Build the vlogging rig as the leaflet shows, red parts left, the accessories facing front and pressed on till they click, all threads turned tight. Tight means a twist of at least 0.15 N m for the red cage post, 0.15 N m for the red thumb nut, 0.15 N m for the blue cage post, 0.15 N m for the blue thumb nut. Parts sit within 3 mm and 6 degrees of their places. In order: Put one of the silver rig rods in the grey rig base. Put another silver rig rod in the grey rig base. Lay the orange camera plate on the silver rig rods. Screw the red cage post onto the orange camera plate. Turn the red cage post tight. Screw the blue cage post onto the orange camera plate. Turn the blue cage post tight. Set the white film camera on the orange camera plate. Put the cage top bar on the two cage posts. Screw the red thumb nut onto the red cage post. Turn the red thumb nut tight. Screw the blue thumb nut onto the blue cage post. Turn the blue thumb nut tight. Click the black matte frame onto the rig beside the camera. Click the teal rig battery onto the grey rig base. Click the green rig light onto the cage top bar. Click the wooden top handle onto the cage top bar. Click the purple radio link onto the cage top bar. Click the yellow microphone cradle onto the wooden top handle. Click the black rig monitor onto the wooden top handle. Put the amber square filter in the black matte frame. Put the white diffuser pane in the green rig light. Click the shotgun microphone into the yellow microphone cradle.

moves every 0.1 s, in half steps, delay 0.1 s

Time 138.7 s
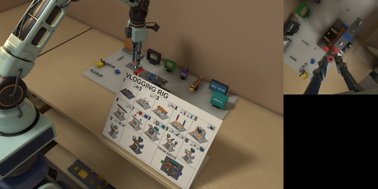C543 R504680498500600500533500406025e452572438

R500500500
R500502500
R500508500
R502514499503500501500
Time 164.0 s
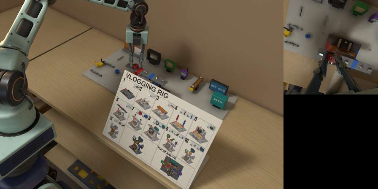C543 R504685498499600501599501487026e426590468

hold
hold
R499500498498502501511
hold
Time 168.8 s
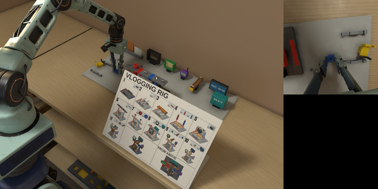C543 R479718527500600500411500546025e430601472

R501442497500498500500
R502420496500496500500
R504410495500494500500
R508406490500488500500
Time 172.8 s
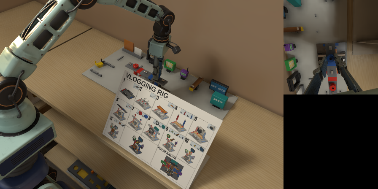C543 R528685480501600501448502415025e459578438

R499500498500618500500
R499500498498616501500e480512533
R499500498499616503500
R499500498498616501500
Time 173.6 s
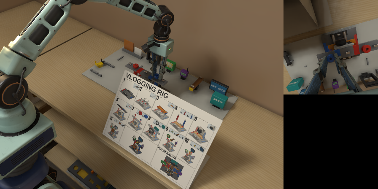C543 R529685480501600501427500569025e452582449

R499500498499616503500
R498500497499616503500
R496498498501616502500
R496498498500616500500
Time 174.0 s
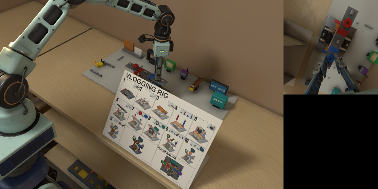C543 R529685480500600500506500600025e450587454

R496498498501616502500e488522523
R496498498501616502500
R497498499500618500500
R497498499500618500500
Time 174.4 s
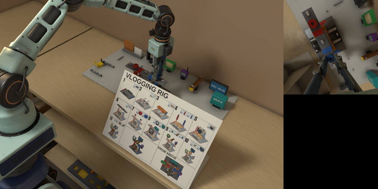C543 R528686480499600501581500558025e447591459

R497498499501616502500
R497498499501616502500e491524519
R497498499501608502500
R497498499498566501500
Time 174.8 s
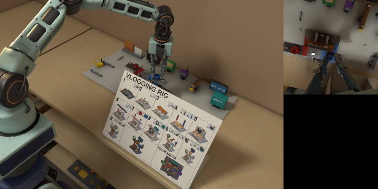C543 R528686479499600502597501475025e445595462

R497498499498524501500
hold
hold
R499498498501498502513
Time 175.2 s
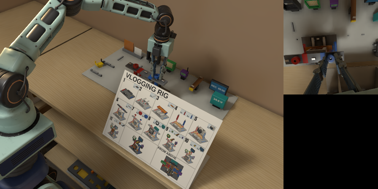C543 R528686480500600501590501456025e444597464

hold
R497498499498500501500
R497498499498500501500
hold
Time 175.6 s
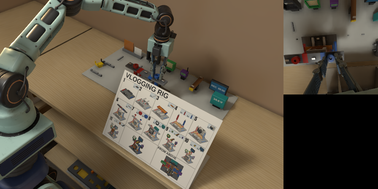C543 R528685479499600501590501456031e444597464

hold
R503500501500492500500
R501498502500450500500
R501498502500406500500
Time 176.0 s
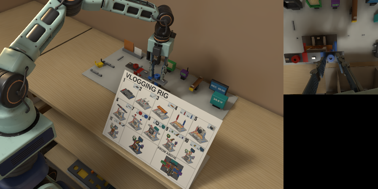C543 R528685479499600501593501463038e445597464

R500498500500388500500e508482486
R499500498500384500500
R500500500500384500500
R500498500500382500500e509482483
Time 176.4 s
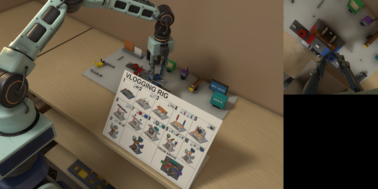C543 R528685480499600500589501545038e446593460

R502498499500384500500
R498500501500386500500
R500500500500386500500
R500500500500384500500e508482482
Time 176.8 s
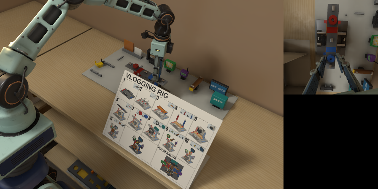C543 R528685480499600500522500597038e449588456

R502500499500384500500
R500500500500382500500
R500500500502384499500
R500500500500386500500e508486479
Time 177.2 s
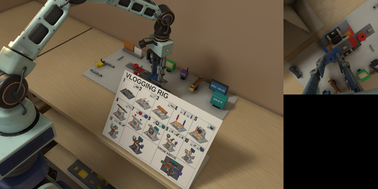C543 R528685480500600500438500579038e451584452

R500500500499386498500
R498500501500382500500
R500500500500384500500
R500500500500386500500
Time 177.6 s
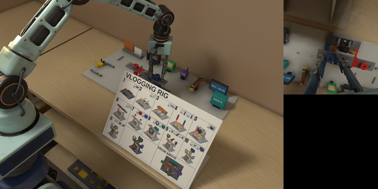C543 R528685480500600500400500503038e454581446

R498500501500384500500e513492479
R500500500500382500500
R500500500500384500500
R500502500500384500500
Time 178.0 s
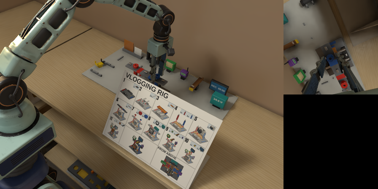C543 R528685480500600501434501425038e458579441

R499502498502386499500
R499502498502394499500
R500500500500432500500
hold
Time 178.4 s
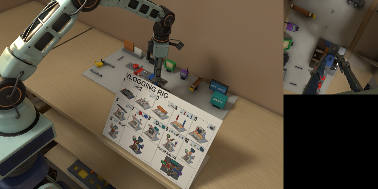C543 R528685479500600501509501400038e462578434

hold
R499500498500500500500
hold
hold
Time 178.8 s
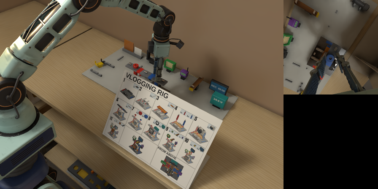C543 R528685479500600501513501401038e462578434

R500500500500500500462
hold
hold
hold
hold
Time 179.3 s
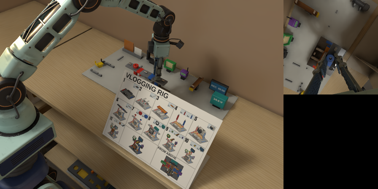C543 R528685479500600501513501401026e462578434

hold
R500500500500510500500
R500500500500550500500e488502516
R499500498501594502500
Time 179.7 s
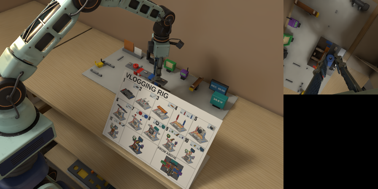C543 R528685479500600501511501401025e462578434

R499500498501614502500
R501500497500614500500
R501500497500616500500e480506530
R501500497500618500500
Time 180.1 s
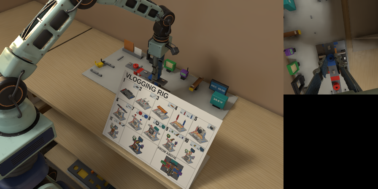C543 R528685480500600502438501422025e459579439

R500500496498616501500
R500500496498616501500
R500500496500618500500
R499500494500618500500e481514532
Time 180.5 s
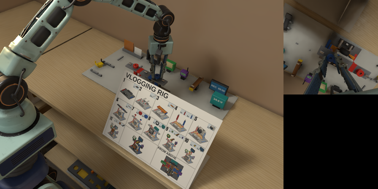C543 R528685480501600501400501498025e455581445

R499500494499618503500
R497498495499618503500
R497498495499618503500
R497498495499616503500
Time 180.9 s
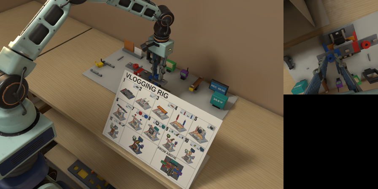C543 R529686480501600501435500576025e451583451

R495498496499616503500e486522527
R495498496499616503500
R495498496499616503500
R495498496500614500500
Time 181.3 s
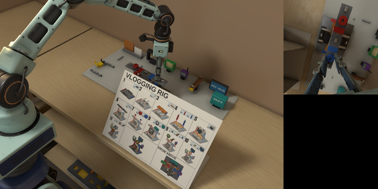C543 R529686480500600500519500598025e449588456

R496498498500618500500
R496498498501618502500e490524522
R495498499501616502500
R495498499498614501500
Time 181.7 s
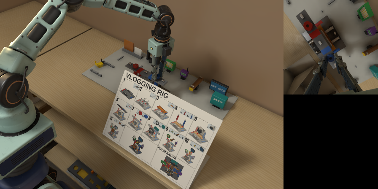C543 R529686479499600500588500548025e447592460

R497498499498616501500
R497498499501608502500e492522514
R497498499501568502500
hold
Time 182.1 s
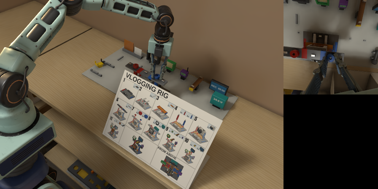C543 R528686479499600501594501465025e445597464

hold
hold
R499498498498500501513
hold
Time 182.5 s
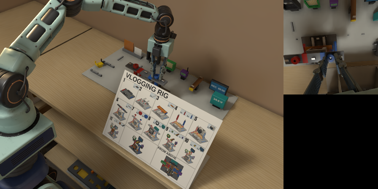C543 R528686479499600501590501456025e444597464

R500498500
hold
R500500500501472502500
R500498500502426499500
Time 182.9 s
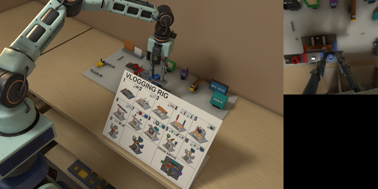C543 R528686479499600500591501458038e444598464

R500496500502394499500
R500496500500384500500e508480486
R503498501500384500500
R501500502500384500500
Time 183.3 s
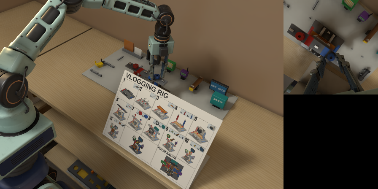C543 R528685479499600500594501534038e446593461

R500500500500384500500
R501500502499384498500e506482483
R499500503499384498500
R498500501500384500500
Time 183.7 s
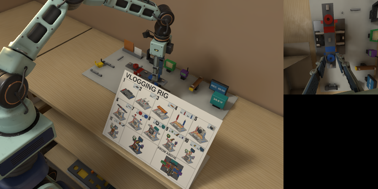C543 R528685479500600500533500594038e448589457

R500498500500384500500e509482481
R500500500500386500500
R498500501500386500500
R500500500500384500500
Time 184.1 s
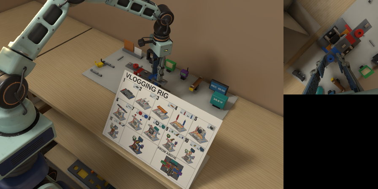C543 R528685480500600500449500586038e450585453

R500500500500382500500e513488479
R500500500500384500500
R497500499499384498500
R500500500499384498500
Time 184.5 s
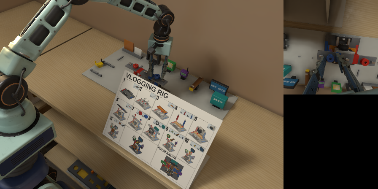C543 R528685480500600501401500514038e453582447

R500500500500384500500
R500500500500384500500
R499500498500384500500e513492479
R499500498500384500500
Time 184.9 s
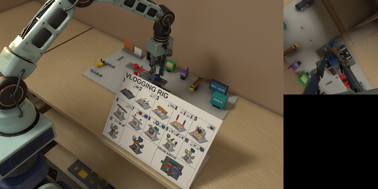C543 R528685479500600501426501433038e457579441

R500502500500382500500
R502502499500384500500
R500502500500412500500
R498502501500458500500
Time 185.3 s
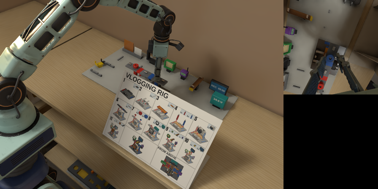C543 R528685479500600501502501400038e461578436

hold
R500500500
hold
R500500500500500500462
hold
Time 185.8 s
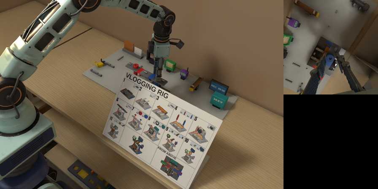C543 R528685479500600501513501401038e462578434

hold
hold
hold
hold
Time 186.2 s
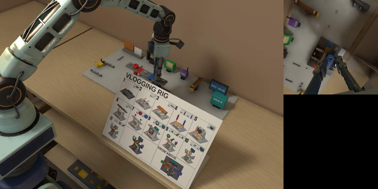C543 R528685479500600501513501401026e462578434

R499500498500528500500
R500500500500576500500
R500500500501606502500e481504527
R499500498501616502500
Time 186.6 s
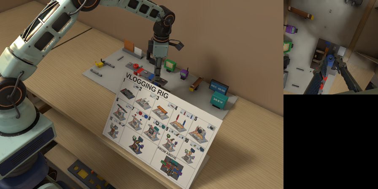C543 R528685480500600501487501401025e461578436

R499498498500616500500
R499498498500616500500
R499498498500618500500
R498498497500618500500
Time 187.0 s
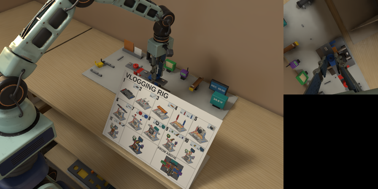C543 R528685480500600502415501447025e457579442

R498498497500616500500e481512532
R498498497499616503500
R498498497499616503500
R498498497498614501500
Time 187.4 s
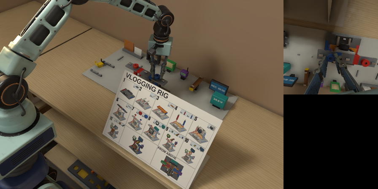C543 R529686480501600502405500533025e453582448

R498498497499614503500
R495498496501618502500e484520528
R495498496501618502500
R496498498499618503500
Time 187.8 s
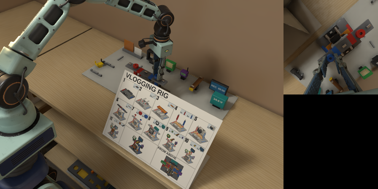C543 R529686480501600501464500593025e450585453

R496498498499616503500
R496496498500616500500
R496496498500616500500e486522524
R496496498501616502500
